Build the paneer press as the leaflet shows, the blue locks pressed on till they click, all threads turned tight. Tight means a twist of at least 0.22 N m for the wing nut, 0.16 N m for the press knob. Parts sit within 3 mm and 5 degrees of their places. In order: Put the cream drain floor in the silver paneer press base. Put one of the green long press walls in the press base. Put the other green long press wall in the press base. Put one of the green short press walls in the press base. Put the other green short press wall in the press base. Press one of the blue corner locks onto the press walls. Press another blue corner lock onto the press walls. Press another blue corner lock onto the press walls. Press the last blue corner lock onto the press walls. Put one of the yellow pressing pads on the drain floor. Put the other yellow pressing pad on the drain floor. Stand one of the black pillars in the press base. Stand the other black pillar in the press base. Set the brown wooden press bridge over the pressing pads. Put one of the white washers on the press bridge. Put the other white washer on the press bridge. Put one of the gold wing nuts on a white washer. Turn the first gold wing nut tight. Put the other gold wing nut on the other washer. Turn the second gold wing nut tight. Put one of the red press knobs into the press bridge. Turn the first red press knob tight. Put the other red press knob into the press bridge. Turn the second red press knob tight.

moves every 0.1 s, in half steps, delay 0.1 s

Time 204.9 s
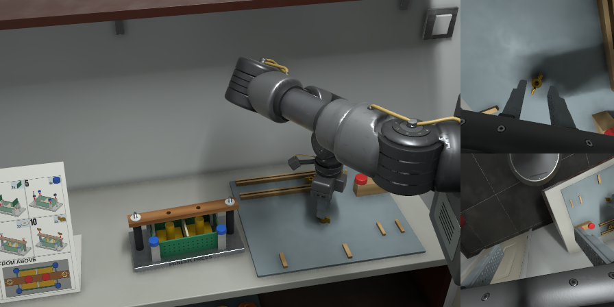C536 R652658522500600500400500501110e705561487 L559758538500600500543500590034e512654518

L501524498
L499530497
L500528500
L500522500
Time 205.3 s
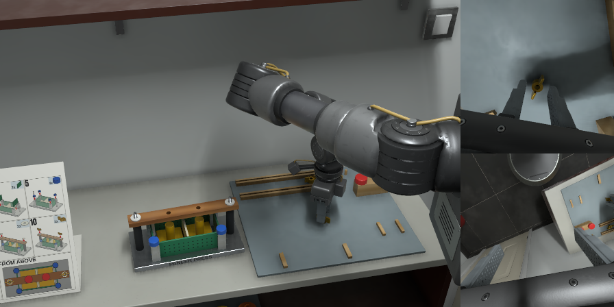C536 R652658522500600500400500501110e705561487 L559762538500600500542500591034e513657519

L501516498
hold
hold
L500500500
